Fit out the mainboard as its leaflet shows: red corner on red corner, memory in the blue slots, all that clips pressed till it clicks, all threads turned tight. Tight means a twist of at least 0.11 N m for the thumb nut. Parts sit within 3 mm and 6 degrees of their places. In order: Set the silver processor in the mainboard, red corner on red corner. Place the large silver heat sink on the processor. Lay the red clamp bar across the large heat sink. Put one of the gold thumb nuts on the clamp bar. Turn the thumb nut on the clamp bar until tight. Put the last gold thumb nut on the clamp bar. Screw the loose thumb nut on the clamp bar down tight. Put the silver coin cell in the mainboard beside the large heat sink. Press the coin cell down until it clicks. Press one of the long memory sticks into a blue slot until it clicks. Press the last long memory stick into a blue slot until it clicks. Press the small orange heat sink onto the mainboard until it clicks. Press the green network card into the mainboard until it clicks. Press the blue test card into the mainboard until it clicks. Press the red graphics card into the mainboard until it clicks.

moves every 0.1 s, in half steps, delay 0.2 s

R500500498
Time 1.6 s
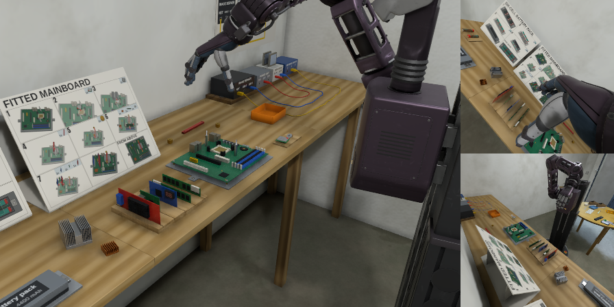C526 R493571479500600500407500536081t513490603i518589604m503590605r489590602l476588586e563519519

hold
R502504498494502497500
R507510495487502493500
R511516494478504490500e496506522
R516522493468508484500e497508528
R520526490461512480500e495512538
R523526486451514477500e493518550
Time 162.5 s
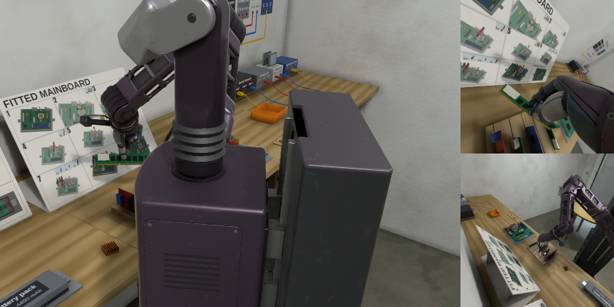C526 R436623496501600503478497598000t513533604i520545606m505545605r492535547l482535543e497541475

R472520489500482502500
hold
hold
hold
hold
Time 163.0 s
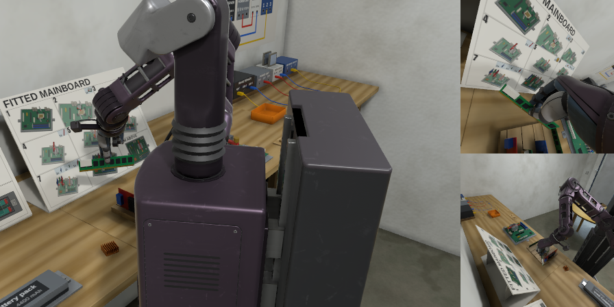C526 R431626495499600503467497594000t513533604i520545606m506545605r491536547l482535542e495544478

hold
R500500500
hold
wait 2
B499498499
B495493497
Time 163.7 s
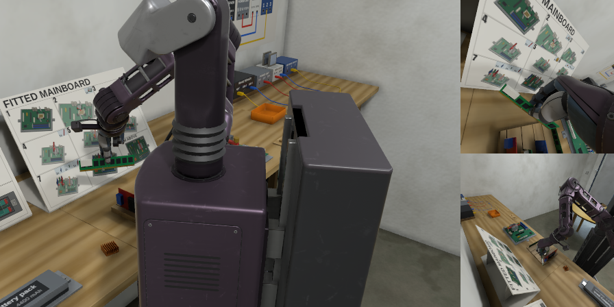C526 R431626495499600503467497595000t513533604i520545606m506545605r491536547l482535542e495544478

B489485493
Rt503512496 B482477490
B476469486
B471462483
B466457480
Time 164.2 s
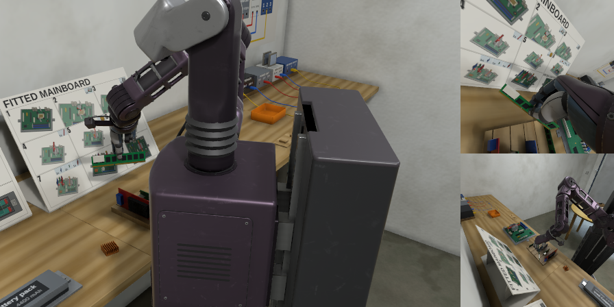C526 R444626507500600503471497596000t513533604i520545606m506545605r491536547l482535542e506544486

B462452478
B459448476
B457445475
B456444475
B455443474
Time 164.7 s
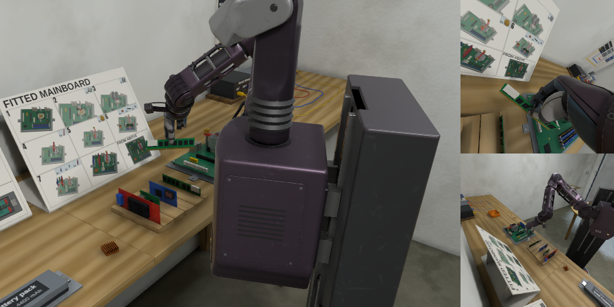C526 R475626533500600503478497597000t513533604i520545606m506545605r491536547l482535542e537544509

B456443474
B457445475
B460448477
B463452478
B467457480
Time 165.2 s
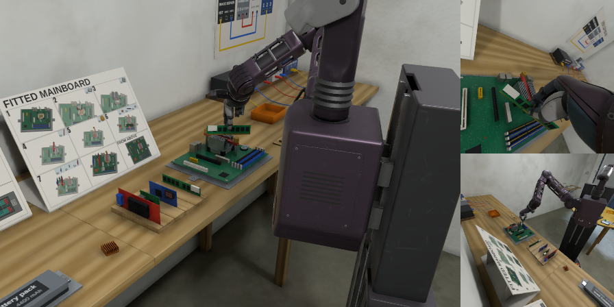C526 R518626564500600503487497599000t513533604i520545606m506545605r491536547l482535542e573544532

R498500498 B472465483
B477471487
B483478490
B489486494
hold
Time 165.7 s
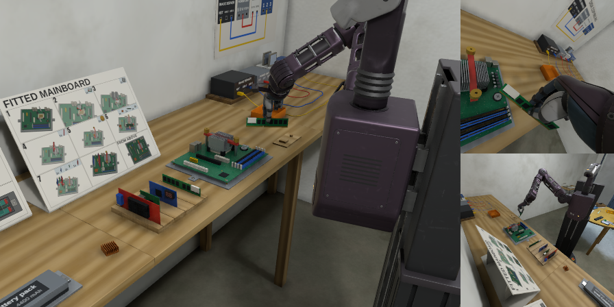C526 R540626578500600503492497600000t513533604i520545606m506545605r491536547l482535542e597544545

hold
hold
hold
hold
hold
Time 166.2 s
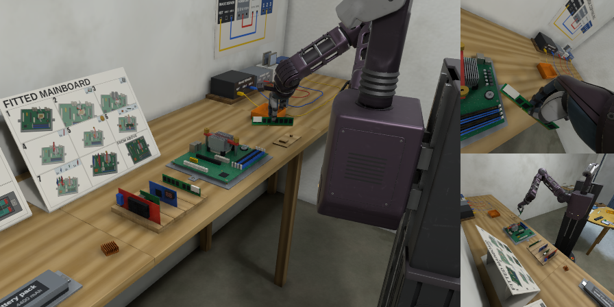C526 R542626579500600503493497600000t513533604i520545606m506545605r491536547l482535542e600544546

hold
hold
R488508488500484500500
R480520478500466500500
R473526471498456498500
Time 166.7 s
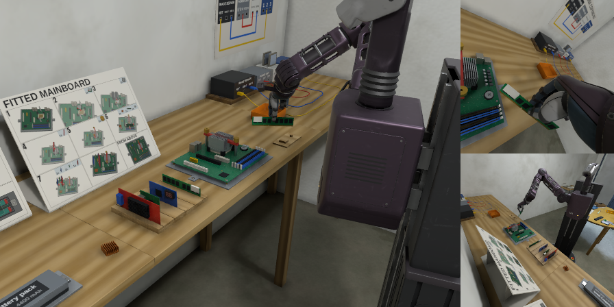C526 R541627578500600503489497599000t513533604i520545606m506545605r491536547l482535542e600545546

R471526468498454498500
R472526466498454500500
R472526466498452500500
R471528468500452500500t501512496i499494498m499494497
R471528468500454500500
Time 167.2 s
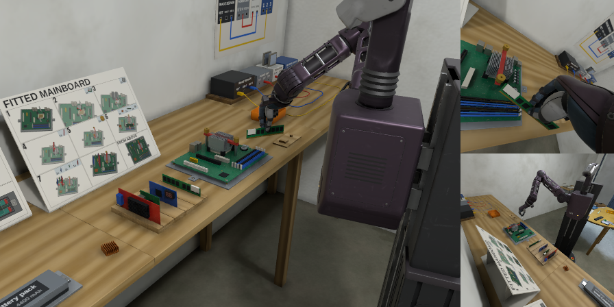C526 R534634570501600502447499585000t513533604i520545606m506545605r491536547l482535542e600549548

R471530468498454500500e488520512
R471534468498454500500e485520514
R478540476498464500500e489534516
R485542483500476500500e495542517
R492530490500488500500
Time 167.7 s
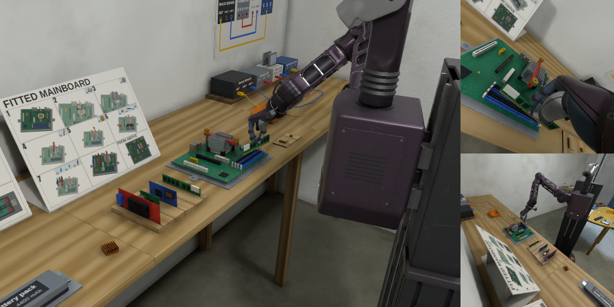C526 R527643563501600501420500560000t513533604i521545606m506545605r491536547l482535542e598555552

R497512495
hold
hold
hold
R498504500498498502500
R498508500498496502500
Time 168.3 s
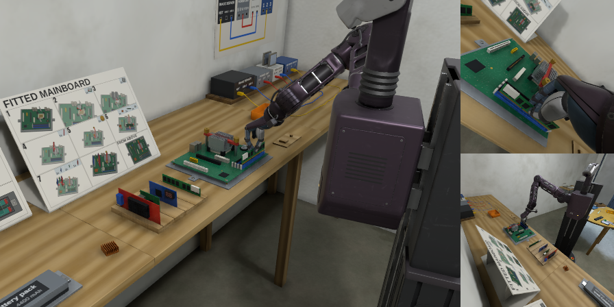C526 R527646562501600501418500557000t513533604i521545606m506545605r491536547l482535542e598559553

R500506500498496502500
R500502498
R500506498
R501512496
R500510498
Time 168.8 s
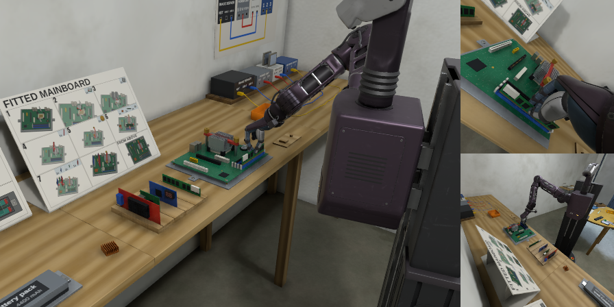C526 R527648562499600499417500555000t513533604i521545606m506545605r491536547l482535542e598560554

hold
hold
R500510498t503520492i497490496m499491496r500500501l500499501
R500516498t505529484i496485493m498486492
R500520498t505531483
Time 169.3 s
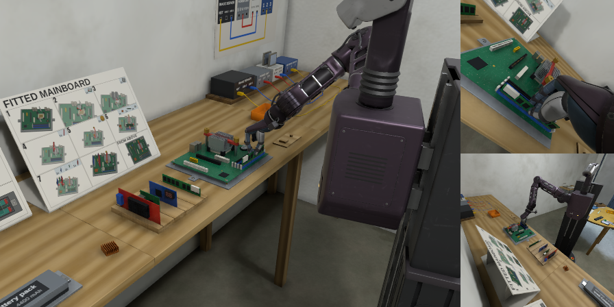C526 R527649562499600500417500555000t513533604i520545606m506545605r491536547l482535543e598562554

R500524500i497483492m498485492
R500524500i500482491r500501499l501501499
R500520500t504530483i500483492
R498514500
R498506500
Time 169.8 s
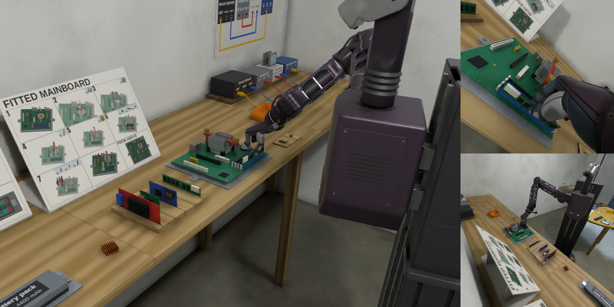C526 R527650562499600500417499555000t513533604i519544605m505544604r491536547l482535543e598563555

R498498500
R498492500
hold
hold
hold
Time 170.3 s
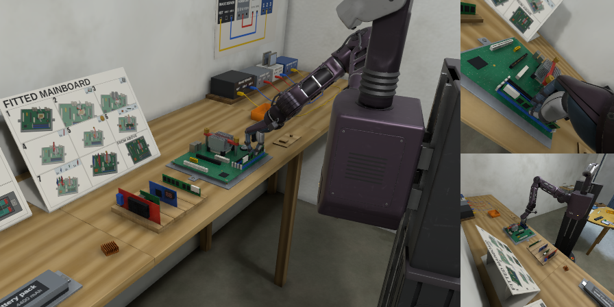C526 R527649562500600499417500555000t513533604i518544606m505544605r491537547l482535542e598562554

Rt503524488i498487494m499489493
Rt501509497i500496498m500496498
Rt500499500i501501500m500501500
R500494500t500497500i501503500m501503500
Rt500496500i500505500m500505500
Rt500496500i500506500m500505500r500498502l500499503
Rt500498500i501504500r500499503l500499502
Rr500498505l501498505
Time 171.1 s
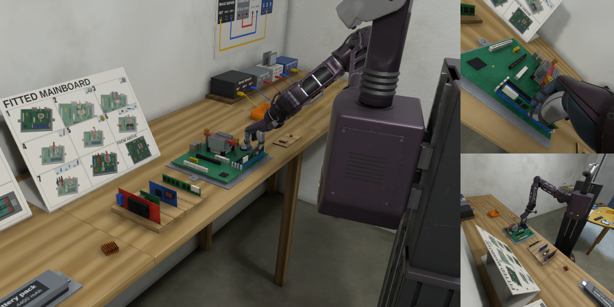C526 R527648562499600499417500555007t513529605i518548605m505548605r491536547l482535542e598561554

R498496498t500501500i501500500r500499503l500499502
R495470495500498498500r500498503l501498503
R488446488500490498500r500499503l500499502
R463450471500472498500
R439472454500454498500l500500501e442462495
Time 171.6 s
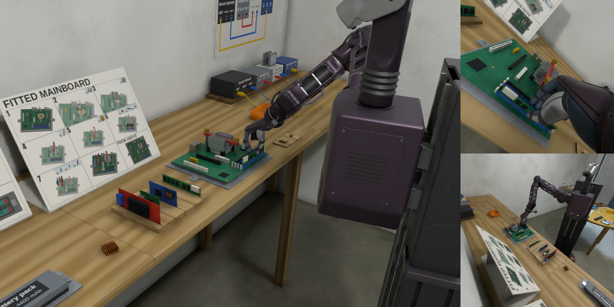C526 R526643562500600499415500553010t513528605i520551605m505551605r492533553l482532548e597556552

R424490447500444498500r500500501l500500501e417470499
R421496444500440498500
R423498445500440498500r500501501
R421498442500440498500l500501501
R421500442500440498500
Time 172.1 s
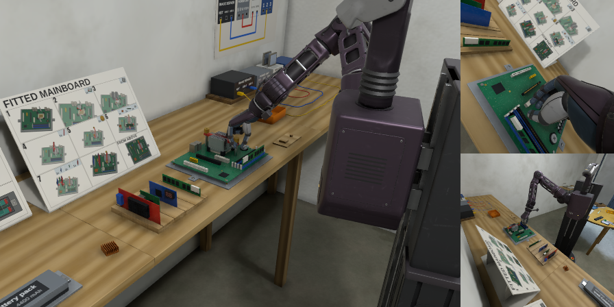C526 R511639551502600501401502515010t513528605i520551605m505551605r492533555l482532549e576546550

R423500443500442498500
R425498443500442498500
R424498441498440498500e406506460
R424498441498440498500e434530485
R427500444500442498500e453546503
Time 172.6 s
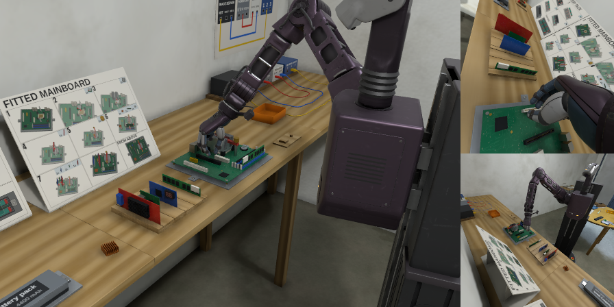C526 R491639536504600503407505464010t513528605i520551605m505551605r492534555l482533550e546541538

R427502446500442498500e456558508
R431506446500444498500e454570508
R443518459500456498500e460572507
R460530472500470500500e470566507
R481524484500484502500e483544505
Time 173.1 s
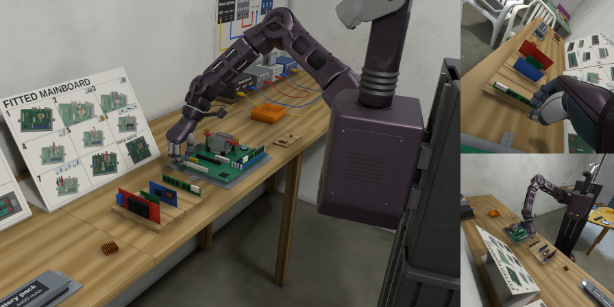C526 R471641522505600506439508421010t513528605i520551605m505551605r492534555l482533550e534556539

Re497516504
hold
hold
hold
R500500498
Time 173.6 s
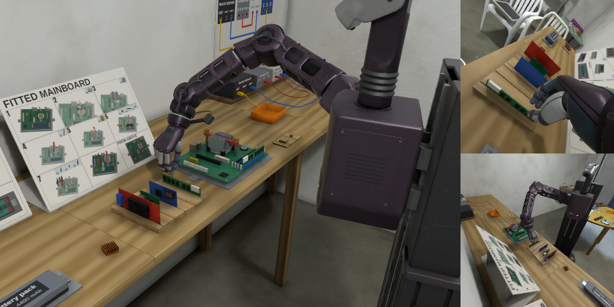C526 R469644520504600506445507417010t513528605i520551605m505551605r492534555l482533550e531561539

R502502498t500496500i500504500m500503500
R505514495
R505514495t500497500m500503500
hold
R500500498
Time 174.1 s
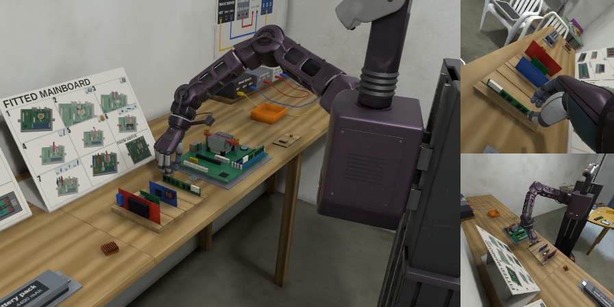C526 R469646519504600506445507417017t513525605i520554605m505554605r492534555l482533550e531562539

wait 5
R503498496
hold
hold
hold
R502498498
R504498503 B500500502
R507498507500502502500 B500500505
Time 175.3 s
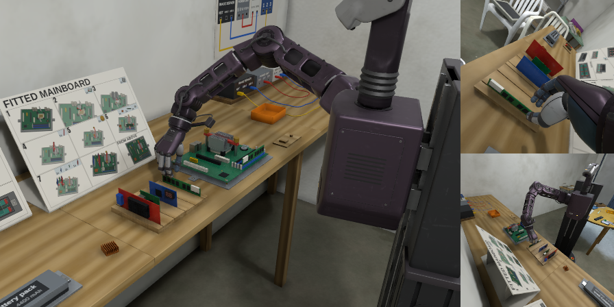C526 R469646519504600506445507417017t513524605i520555605m505554605r492534555l482533550e531562539

R510500510500504502500 B500500508
R515500515500506500500 B500500511
R517498519500506500500 B500500513
R520498524500506500500 B500500516
R523498527500506500500 B500500518
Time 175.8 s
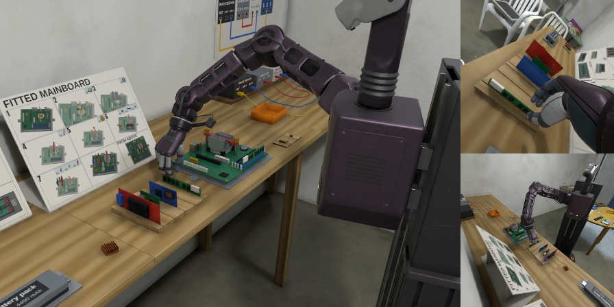C526 R469646520504600505444506417017t513524605i520555605m505554605r492534555l482533550e531562540

R525498529500508500500 B500500520
R525498531500508500500 B500500521
R528500534502510500500 B500500522
R530500534502510498500 B500500523
R530498536500510498500 B500500524
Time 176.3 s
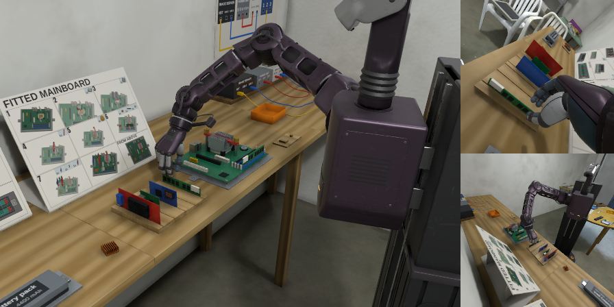C526 R469646520503600505444506417017t513524605i520555605m505554605r492534555l482533550e531561541

R530498536500510500500 B500500525
R531498538500510500500 B500500525
R531498538500510500500 B500500524
R530498536500510500500 B500500524
R528500534500510500500 B500500523
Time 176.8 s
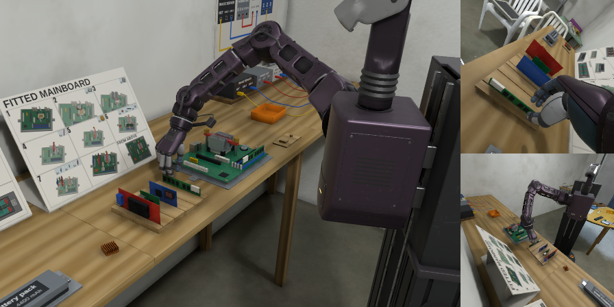C526 R470646520504600505444506417017t513524605i520555605m505554605r492534555l482533550e530560542

R527500531500508498500 B500500522
R525498531500508500500 B500500520
R523498527502506500500 B500500518
R522498524502506500500 B500500516
R519498520500506500500 B500500514
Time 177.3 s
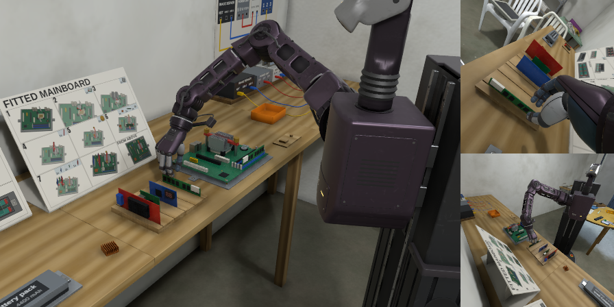C526 R470646520504600505444506417017t513524605i520555605m505554605r492534555l482533550e530559543

R515500517500506500500 B500500512
R510500512 B500500510
R507500507 B500500507
R506498503500502500500
hold
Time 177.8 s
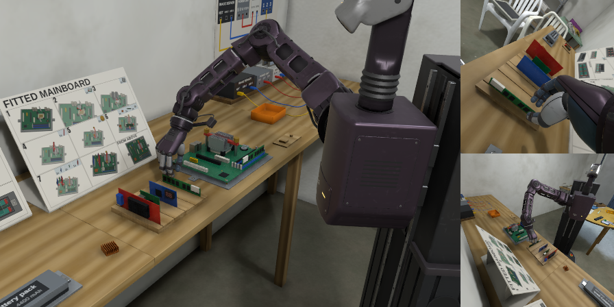C526 R470646520504600505445506417017t513524605i520555605m505554605r492534555l482533550e529559543

hold
hold
R497512495
R494524491498498500500
R495528493
R499522496
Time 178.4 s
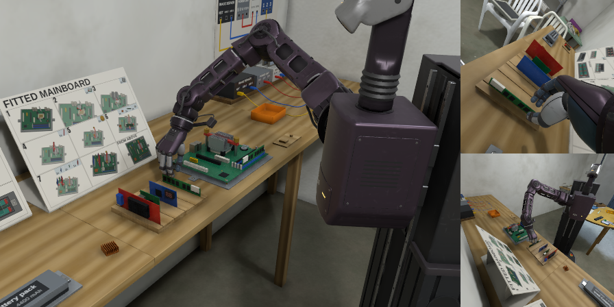C526 R469649519504600505444506417017t513524605i520555605m505554605r492534555l482533550e528561543

R500512498
hold
hold
hold
Rt500506500i500495500m500495500
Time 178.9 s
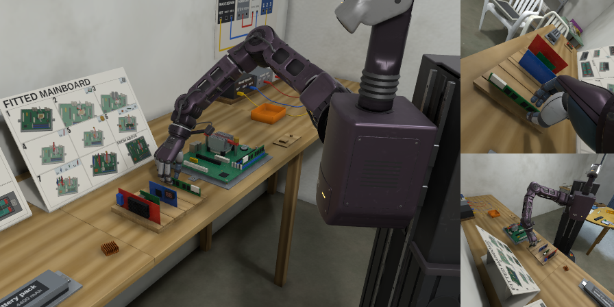C526 R469652519504600504445506417017t513525605i520554606m505554605r492534555l482533550e527563543

hold
Rt500506500i500494500m500495500
Rt500505500i500494500m500494500
Rt500505500i500494500m500495500
Rt500505500i500494500m500494500
Rt500504499i500498499m500498499
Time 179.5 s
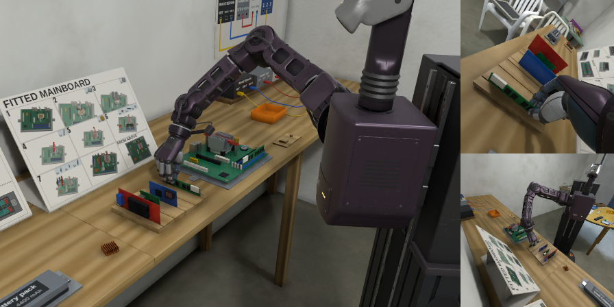C526 R469652519504600504445505417002t513532605i520547606m505547606r492534555l482533550e527563543

R502500498t501509497i499497498m500497498r500500499l501500499
R502494498t501513494i498495496m499496496r500500497l501500498
R502484498t502514494i499496497m499495497
R500474498i499495497l501500498
R500466498t501512496r500500498l500500498
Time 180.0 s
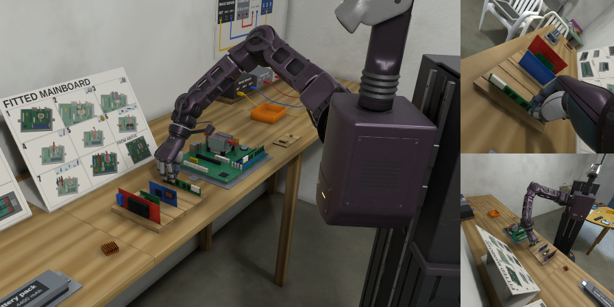C526 R469651519504600504445506417000t513533604i520546606m505546605r492534553l482533548e528562543

R501472496t501511496i499493497r500500498
hold
R500496498r500500498l500500498
hold
hold
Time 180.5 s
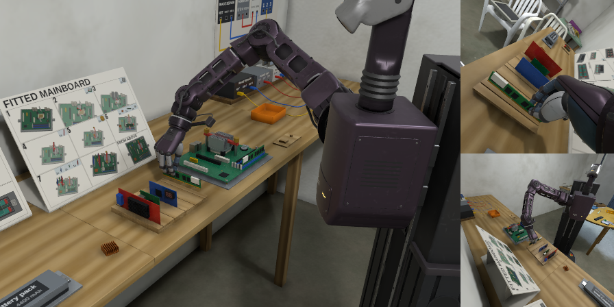C526 R469646519504600504445506417000t513533604i520546605m505546605r492534550l482533546e529559542

R507462503500504500500i498494498r500501498l500501498
R516430511502510500500
R537430529502526502500
R555454545502542502500
R565472555500550502500r500501499l500501499
